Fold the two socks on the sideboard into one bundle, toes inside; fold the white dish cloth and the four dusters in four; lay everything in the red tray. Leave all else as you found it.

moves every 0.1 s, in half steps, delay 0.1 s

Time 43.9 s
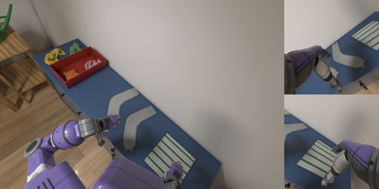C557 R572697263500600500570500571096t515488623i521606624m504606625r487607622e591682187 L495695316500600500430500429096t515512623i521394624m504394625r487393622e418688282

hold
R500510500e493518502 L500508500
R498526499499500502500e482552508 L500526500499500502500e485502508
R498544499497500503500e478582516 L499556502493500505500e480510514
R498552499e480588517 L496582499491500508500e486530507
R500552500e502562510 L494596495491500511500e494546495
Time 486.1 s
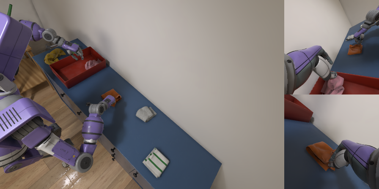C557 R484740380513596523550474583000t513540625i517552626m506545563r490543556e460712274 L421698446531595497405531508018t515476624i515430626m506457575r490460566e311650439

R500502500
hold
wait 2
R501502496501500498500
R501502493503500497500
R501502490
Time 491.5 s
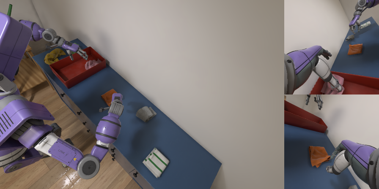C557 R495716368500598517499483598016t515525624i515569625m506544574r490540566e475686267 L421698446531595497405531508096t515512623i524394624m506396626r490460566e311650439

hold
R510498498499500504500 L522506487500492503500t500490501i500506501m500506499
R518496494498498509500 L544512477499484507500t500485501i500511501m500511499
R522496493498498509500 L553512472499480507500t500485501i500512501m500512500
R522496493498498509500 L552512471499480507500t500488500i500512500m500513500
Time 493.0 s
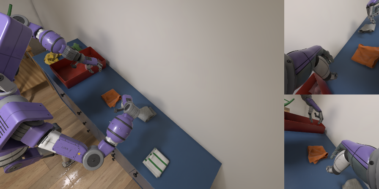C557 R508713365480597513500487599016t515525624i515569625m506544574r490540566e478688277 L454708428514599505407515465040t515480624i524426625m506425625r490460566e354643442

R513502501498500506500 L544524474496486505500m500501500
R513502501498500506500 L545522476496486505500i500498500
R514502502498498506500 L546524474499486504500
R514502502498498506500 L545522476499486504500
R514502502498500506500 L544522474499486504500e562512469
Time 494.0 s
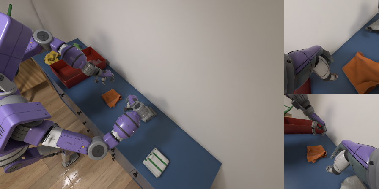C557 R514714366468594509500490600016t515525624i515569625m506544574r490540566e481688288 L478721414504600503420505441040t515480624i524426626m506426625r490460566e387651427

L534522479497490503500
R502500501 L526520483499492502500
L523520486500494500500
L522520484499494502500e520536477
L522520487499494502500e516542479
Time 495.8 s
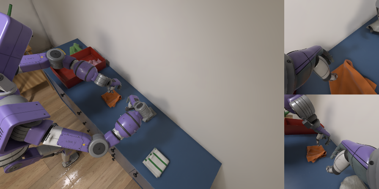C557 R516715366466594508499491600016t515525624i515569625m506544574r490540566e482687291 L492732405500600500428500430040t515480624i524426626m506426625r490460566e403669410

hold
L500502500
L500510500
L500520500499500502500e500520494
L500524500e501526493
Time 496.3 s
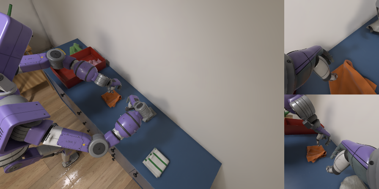C557 R516715366466594508499491600016t515525624i515569625m506544574r490540566e482687291 L492733405500600500428500430040t515480624i524426626m506426625r490460566e403670410

L500526500499500502500e501526493
L501526498499500502500e501524490
L501524498499500502500e501522490
L501524498499500502500e501522490
L500524500e501522490
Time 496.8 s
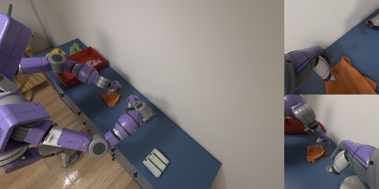C557 R516714366466594508499491600016t515525624i515569625m506544574r490540566e482687291 L492739405499600498428498430040t515480624i524426626m506426625r490460566e403676408

L500518500499500502500e501514493
L500512500e501508496
L500510500
L500508500
L500510500
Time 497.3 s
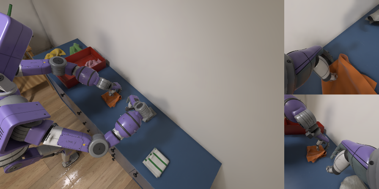C557 R516715366466594508499491600016t515525624i515569625m506544574r490540566e482687291 L492744405497600497428496430040t515480624i524426626m506426625r490460566e403680406

L500508500
L500506500
hold
hold
Lt500495500i500505500m500505500
hold
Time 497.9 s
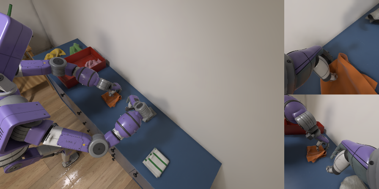C557 R516715366466594508499491600016t515525624i515569625m506544574r490540566e482687291 L492745405498600497428496430039t515480624i524426626m506427625r490460566e403681405

Li500505500m500505500
Lt500496500i500506500m500505500
R502500501 Li500506500m500505500
Lt500496500i500506500m500505500
Lt501496500i500506500m500505500
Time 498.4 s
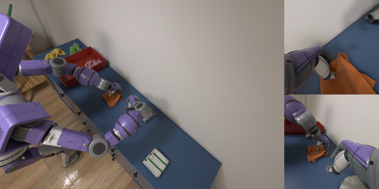C557 R516715366466594508499491600016t515525624i515569625m506544574r490540566e482687291 L492745405497600497428496430027t514476624i524434626m506435625r490460566e403681405

Lt501495500i500506500m500505500
Lt501495500i500506500m500505500
Lt500495500i500507500m500505500
Lt500494500i500507500m500506500
L500504500t500494500i500507500m500506500
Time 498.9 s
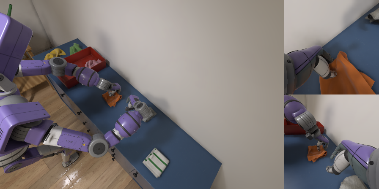C557 R516715366466594508499491600016t515525624i515569625m506544574r490540566e482687291 L492745405497600497428496430015t515473625i524442626m506442626r490460566e403680405

Lt501495500i500508499m500506500
Lt501498499i499509498m500506499
Lm500507499
Lt501494499i499505499m500505499
Lt501489498i498505498m500503498r500500499
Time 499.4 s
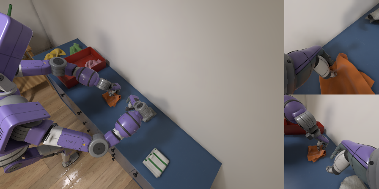C557 R516715366466594508499491600016t515525624i515569625m506544574r490540566e482687291 L492745405497600497428496430010t514474625i525449626m506448626r490460566e403680405

Lt501484497i498506498m499504497r500500497
Lt502482496i498506498m499506496
Lr500500497
Lr500500497
Li498505498r500500497
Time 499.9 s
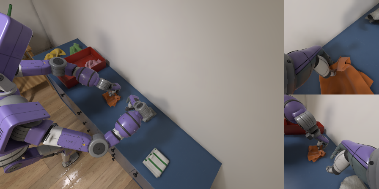C557 R516714366466594508499491600016t515525624i515569625m506544574r490540566e482687291 L492745405497600497428496430005t514470625i524452625m506448626r490460563e403680405

Lr500500497
Lr500500497
L498504499e496512499
Lr500499497e494516498
hold
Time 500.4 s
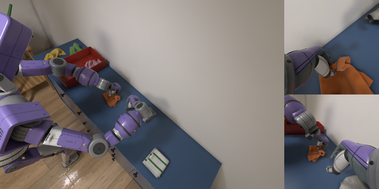C557 R516714366466594508499491600016t515525624i515569625m506544574r490540566e482687291 L492745404497600497428496430005t514469625i524451625m506447626r490459558e403682405

hold
Lr500499499
Lr500498499
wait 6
L498498499t502479494i497509497m499510495r500500501
L498488499t504470489i496513494m499515492
L497478500t504469487i495515493m499516491
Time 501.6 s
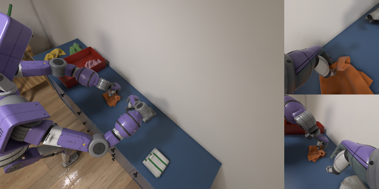C557 R516715366466594508499491600016t515525624i515569625m506544574r490540566e482687291 L492745404497600497428496430004t514468625i524451625m506447626r490457556e402682405

L496474499
L497472497t503469487m501514492
L498472496r500500499
L497470497m500515492
L495472496
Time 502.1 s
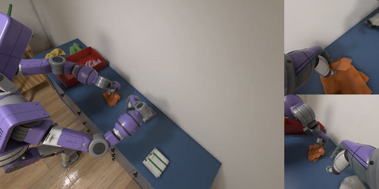C557 R516715366466594508499491600016t515525624i515569625m506544574r490540566e482687291 L491738404497600497428496430001t515466624i525452625m505449626r490457556e402679408

L497484497
Lt503469487
hold
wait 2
L500498500
L496486499501500498500
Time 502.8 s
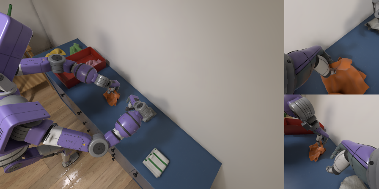C557 R516715366466594508499491600016t515525624i515569625m506544574r490540566e482687291 L491734403497600497428496430001t516466625i525452625m506449626r490457555e401678409

L490474496
L487468497501500498500
L487470497501500498500
L487470497501500498500
L487468497e494480516
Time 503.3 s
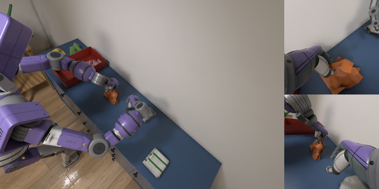C557 R516715366466594508499491600016t515525624i515569625m506544574r490540566e482687291 L487726402499600499428499430001t516466625i525452625m506449626r490457555e399675413

L487468497501500498500e494478516
L487470497
L483470501501500498500
L479472506
L479474509501500498500
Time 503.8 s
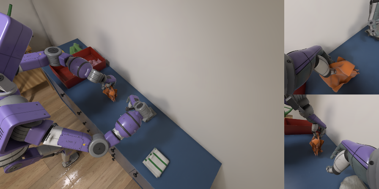C557 R516715366466594508499491600016t515525624i515569625m506544574r490540566e482687291 L483718402501600500428501430001t516466625i525452625m506449626r490457555e396671418

L479474509
L478474507503500500500
L478474507
L479474509501500498500
L479474509
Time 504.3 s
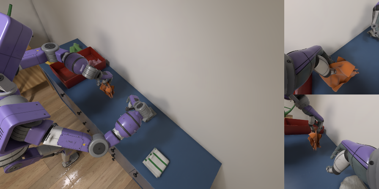C557 R516715366466594508499491600016t515525624i515569625m506544574r490540566e482687291 L477711405502600502428503430001t516466625i525452625m506449626r490457555e392668423

L478474507501500498500
L478474507
L478472507
L481474507501500498500e485480514
L486484507
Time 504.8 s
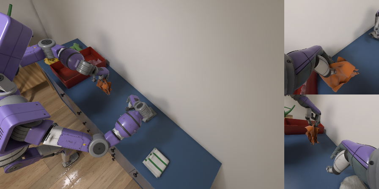C557 R516715366466594508499491600016t515525624i515569625m506544574r490540566e482687291 L472704407504600503428505430001t516466625i525452625m506449626r490457555e387664428

hold
hold
hold
hold
hold
hold
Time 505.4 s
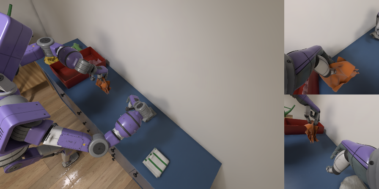C557 R516715366466594508499491600016t515525624i515569625m506544574r490540566e482687291 L471703407504600503428505430001t516466625i525452625m506449626r490457555e387664428

hold
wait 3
L483492507
L467484517499502502500
L460480521
L459480520497500503500
